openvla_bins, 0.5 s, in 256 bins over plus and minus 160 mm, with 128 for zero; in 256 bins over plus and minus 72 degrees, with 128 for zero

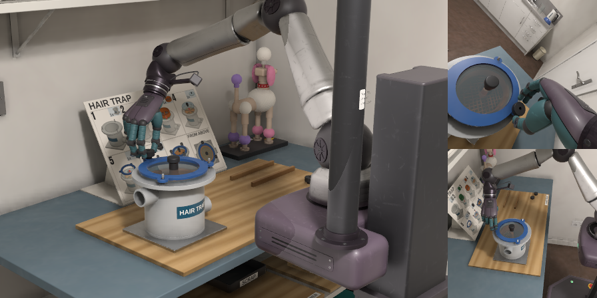R -185 4 1646, -1 95 31, -51 26 -82, 35, tips 15 22 124, 23 71 125, 6 72 125, -10 40 66, -21 39 59. Base. Camera 685, 0 -96 -29

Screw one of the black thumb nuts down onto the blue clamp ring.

129 129 127 128 38 100 92 128 128 128 128 128 128 128 128 128 128 128 128 128 128 128 128 128 128
